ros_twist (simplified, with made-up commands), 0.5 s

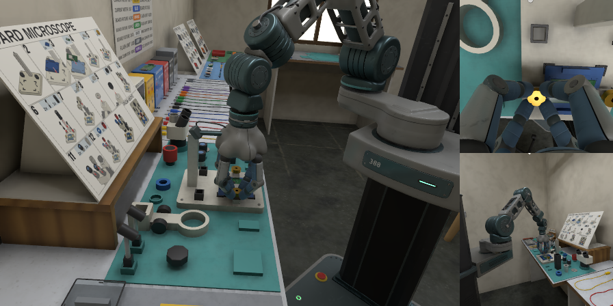R 416 -211 830, 0 0 -100, -100 -6 0, 19, tips 0 -19 157, 19 0 157, 0 19 156, -19 0 157. Base. Camera 868 204 1215, -64 -63 -43, -72 69 7

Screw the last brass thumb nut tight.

twist: {linear: {x: 0.000, y: 0.000, z: 0.002}, angular: {x: 0.00, y: 0.00, z: 0.22}}
gripper: {position: 0.024}
thumb: {thumb_x: 0.000, thumb_y: -0.043, thumb_z: 0.020}
index: {index_x: 0.063, index_y: 0.000, index_z: 0.036}
middle: {middle_x: 0.000, middle_y: 0.059, middle_z: 0.032}
ring: {ring_x: -0.062, ring_y: 0.000, ring_z: 0.034}
cmd_vel: {linear: {x: 0.000, y: 0.000}, angular: {z: 0.000}}
